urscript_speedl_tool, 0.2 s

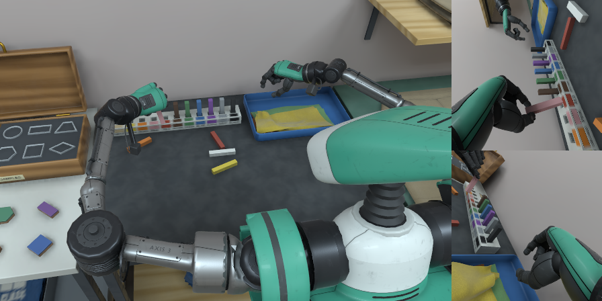R 145 689 949, -41 88 24, -77 -48 43, 17, tips 15 24 124, 15 69 126, 6 43 74, -10 40 66, -21 39 59. L -203 665 837, -17 62 77, -91 20 -35, 2, tips 15 -35 124, 16 -60 125, 7 -44 64, -10 -41 57, -22 -42 52. Base. Camera 1593, 1 72 70, 100 -1 0

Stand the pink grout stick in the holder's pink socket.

speedl(in_tool([0.000, 0.000, 0.000, 0.00, 0.00, 0.00]), a=5) # right
rq_move(210) # right
set_thumb([0.000, 0.000, 0.000]) # right
set_index([0.000, 0.000, 0.000]) # right
set_middle([0.000, 0.000, 0.000]) # right
set_ring([0.000, 0.000, 0.000]) # right
set_little([0.000, 0.000, 0.000]) # right
speedl(in_tool([-0.042, 0.057, 0.044, 0.12, -0.22, 0.45]), a=5) # left
rq_move(255) # left
set_thumb([0.000, 0.000, 0.000]) # left
set_index([0.000, 0.000, 0.000]) # left
set_middle([0.000, 0.000, 0.000]) # left
set_ring([0.000, 0.000, 0.000]) # left
set_little([0.000, 0.000, 0.000]) # left
set_base([0.000, 0.000, 0.00])
